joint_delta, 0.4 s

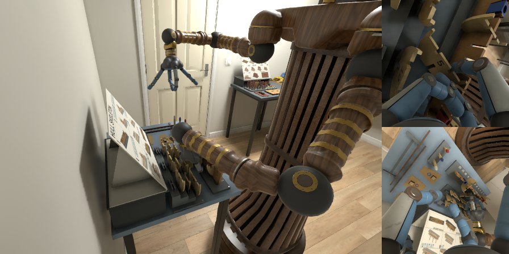R joints 94 92 -85 120 109 -85 -64, 483 -463 318, 0 29 -96, 0 96 29, 26, tips 0 -23 179, 146 0 158, 0 23 179, -143 0 160. L joints 27 61 -97 98 93 -77 146, 474 -102 58, -45 -34 -83, -12 -89 43, 50, tips 0 25 176, -25 0 113, 0 -45 179, 15 0 152. Torso joints 392. Base. Camera 812 545 645, -36 -80 -49, -92 39 4

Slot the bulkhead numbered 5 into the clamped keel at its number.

R500499499501499501500499t500500500i500500500m500500500r496500496 L430552495477496450498501t500500500i499500500m500500500r503500498 T502 B500500500
